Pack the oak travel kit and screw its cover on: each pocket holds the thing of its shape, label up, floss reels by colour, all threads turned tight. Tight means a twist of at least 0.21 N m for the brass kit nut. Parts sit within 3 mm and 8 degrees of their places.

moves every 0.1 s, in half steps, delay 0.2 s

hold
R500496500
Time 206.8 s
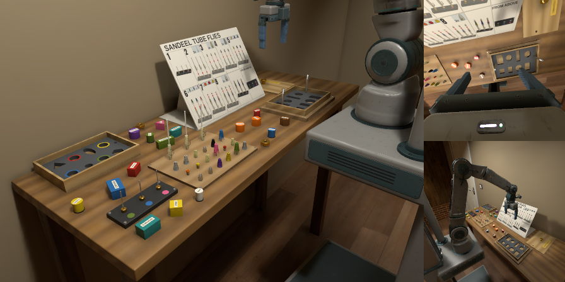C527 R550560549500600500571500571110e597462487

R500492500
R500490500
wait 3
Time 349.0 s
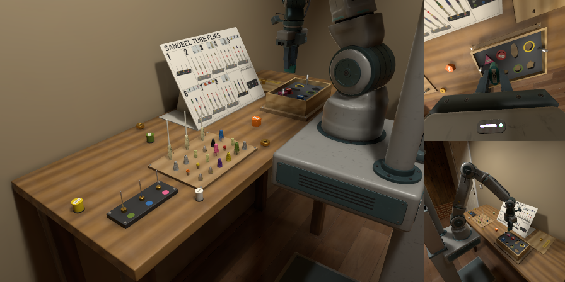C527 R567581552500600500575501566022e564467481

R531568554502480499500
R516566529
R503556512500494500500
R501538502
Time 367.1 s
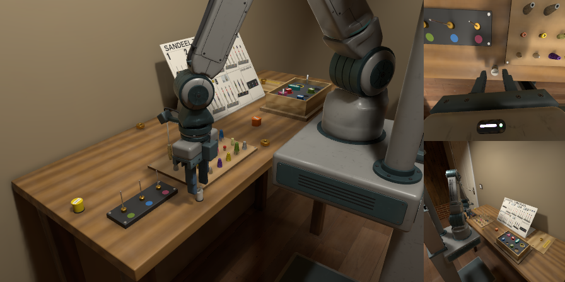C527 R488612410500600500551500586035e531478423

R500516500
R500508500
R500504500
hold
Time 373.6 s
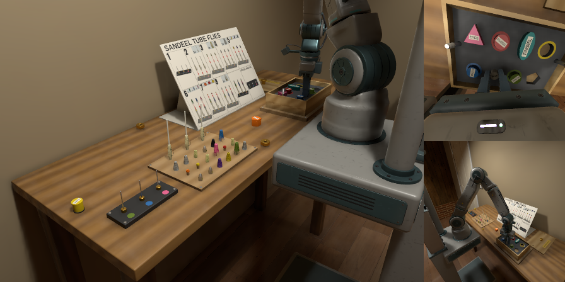C527 R581605546500600500539500592017e566475497

hold
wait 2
R500484500
R497466497
R482454478e489472451
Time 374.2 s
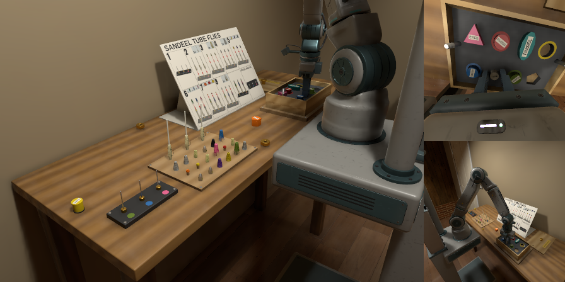C527 R581606546500600500539500592026e566475497

R463454456500502500515
R443462435
R432470423500502500500
R425480415500502500500
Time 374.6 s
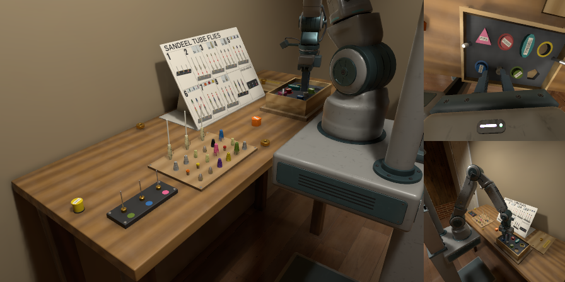C527 R578598542500600500539500592038e565470488

R423484413
R421488416498502501500
R421490416498502501500
R421492416
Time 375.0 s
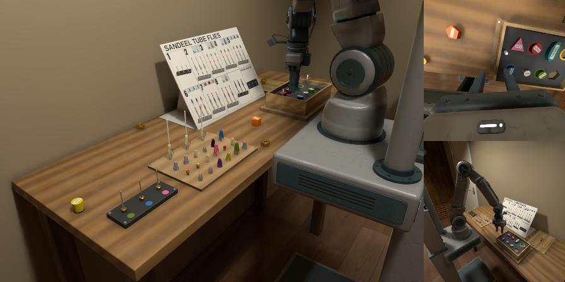C527 R562593523500600501541499591041e565463469

R419492416501502502500
R417492417
R417494417498502501500
R418496419498502501500
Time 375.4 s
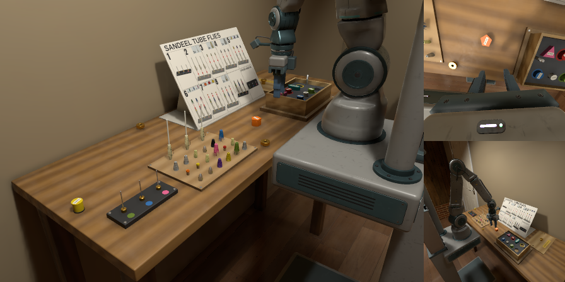C527 R546591506500600501542499591041e568460459

R416496419498504501500
R414496420
R414496420
R413498422499502502500
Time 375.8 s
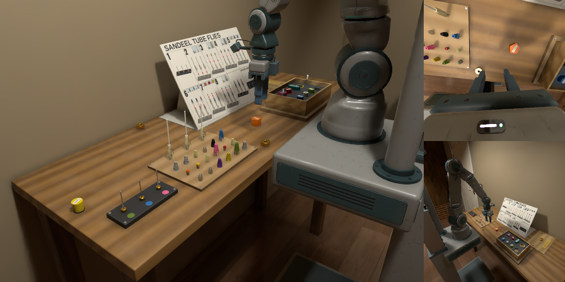C527 R529590489501600500544499590041e566460454

R413498422
R413500422498502501500
R411500423498502501500
R409500425e448516469
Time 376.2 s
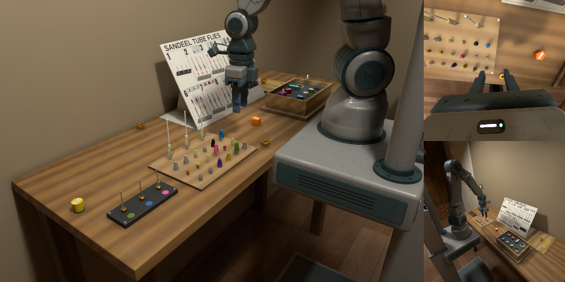C527 R514590475500600501545499589041e562461450

R410502427
R409502425500502500500
R410504427500504500500
R410504427
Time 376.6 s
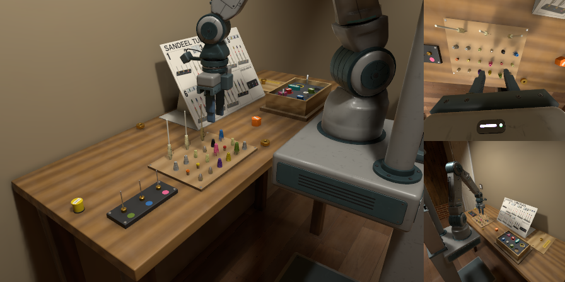C527 R494590457500600500546500589041e548465443

R410504429499502502500
R408506430
R407508432
R407508432500502500500
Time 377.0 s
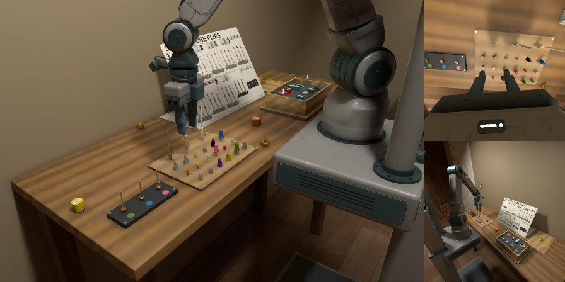C527 R478591444501600501547499588041e540470437

R407508432
R407512432
R406514434499502502500
R404516437e442566462
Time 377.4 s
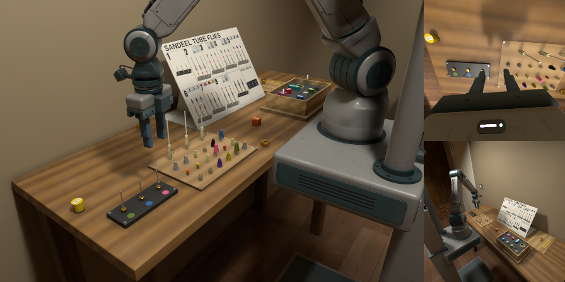C527 R459592430501600501548499587041e528479430

R404518437
R406522436500502500500
R407526438
R417532446
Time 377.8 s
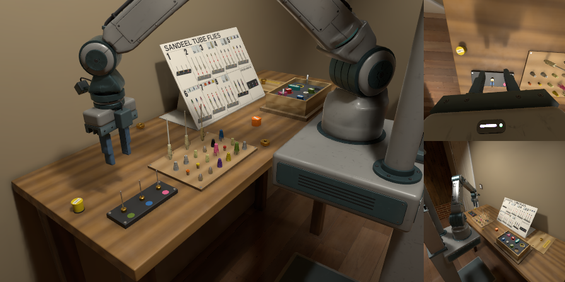C527 R440595416500600500549500587041e515492423

R428540455499502502500
R451544472
R471546485
R488534495
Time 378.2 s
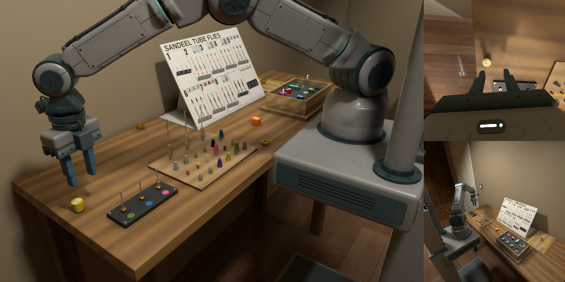C527 R423601405501600500551499586041e504511418

R498522499
R500508500
hold
hold
